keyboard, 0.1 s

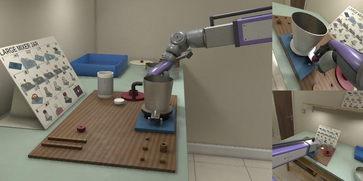R 95 329 1005, 8 98 -17, -93 1 -38, 22, tips 15 31 121, 23 69 122, 6 66 123, -9 30 75, -17 31 66. Base. Camera 406, 1 30 95, 100 -2 0

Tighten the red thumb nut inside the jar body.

> e11 x16 thumb 1 3 -1 index -1 -2 0 middle 0 -2 -1 little 0 -1 -1
